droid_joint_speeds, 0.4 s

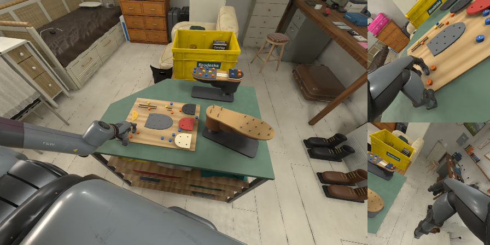R joints 62 91 -13 111 92 -100 38, 505 -335 1282, 0 0 -100, 100 0 0, 96, tips 17 -13 122, 29 106 123, 6 107 125, -18 107 121. L joints -15 105 -46 121 -17 -27 123, 375 417 747, 0 0 -100, -98 -21 0, 23, tips 18 -19 107, 26 -74 108, 6 -44 69, -13 -41 61. Torso joints 618. Base. Head 21 53. Camera 120 27 1365, 57 22 -79, 36 -93 0

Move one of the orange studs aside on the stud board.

[0.00, 0.00, 0.00, 0.00, 0.00, 0.00, 0.00, 0.00, 0.000, 0.000, 0.000, 0.000, 0.000, 0.000, 0.000, 0.000, 0.000, 0.000, 0.000, 0.000, -0.53, -0.09, 0.59, 0.01, 0.15, -0.01, -0.23, 0.72, 0.000, 0.000, 0.000, 0.000, 0.000, 0.000, 0.000, 0.000, 0.000, 0.000, 0.000, 0.000, 0.001, 0.000, 0.000, 0.000, 0.00, 0.00]
